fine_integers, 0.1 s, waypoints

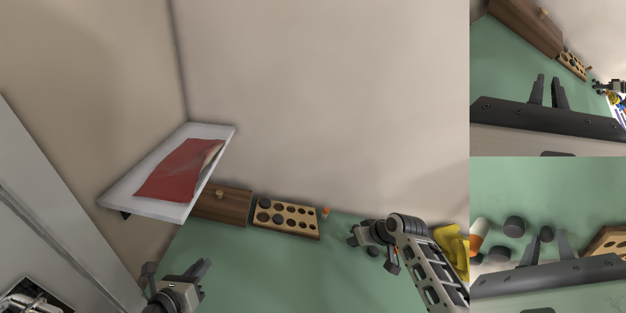R 473 -415 29, 37 2 -93, -6 100 0, 30. L 371 86 92, 81 -45 -37, -24 -84 49, 15. Base. Head 0 34. Camera 128 0 615, 83 0 -56, 0 -100 0
47319,-41506,2853,-806,27571,160,3039,37061,8616,9208,22188,536,12947,1487,0,0,0,6,5988

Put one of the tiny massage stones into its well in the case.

47273,-41479,2952,-794,27579,154,2539,37046,8573,9237,22210,535,12924,1487,-9,-13,-1,34,5984
